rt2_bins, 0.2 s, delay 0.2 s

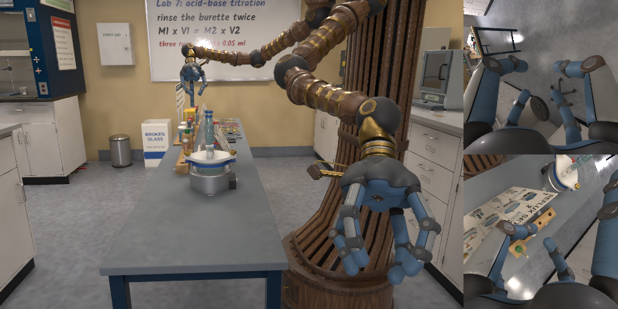R 703 -310 352, -10 64 -76, 99 16 1, 22, tips 0 -21 179, 137 0 165, 0 21 179, -146 0 157. L 439 1033 219, 30 68 -67, 54 -70 -46, 70, tips 0 45 179, 45 0 179, 0 -45 179, -45 0 179. Base. Camera 707 1437 522, -11 -95 -28, -99 11 -1

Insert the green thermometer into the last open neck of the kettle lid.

0 145 96 117 130 128 123 226 128 128 128 129 128 128 128 128 128 128 128 128 128 128 128 128 128 128 163 128 128 128 128 128 128 128 128 128 128 128 128 128 128 128
